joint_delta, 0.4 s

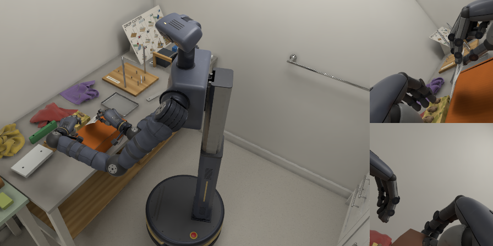R joints 10 -3 -63 92 -89 -89 84, 484 0 178, 79 -36 -50, 43 -26 87, 0, tips 14 41 124, 23 51 125, 6 54 125, -10 43 56, -22 41 51. L joints 39 19 -26 68 95 -77 -76, 578 69 153, 3 -50 -86, -4 86 -50, 44, tips 15 -17 125, 21 -76 125, 4 -76 125, -13 -77 122, -27 -79 109. Torso joints 798. Base. Camera -74 1093 1312, 7 -71 -70, -99 -14 4

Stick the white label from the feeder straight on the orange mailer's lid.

R535495433413538402608500t501507498i499495498m500496498r500499500l500500501 L500500500501500500501501t500500500i500500500m500500500r500500500l500500500 B500500500
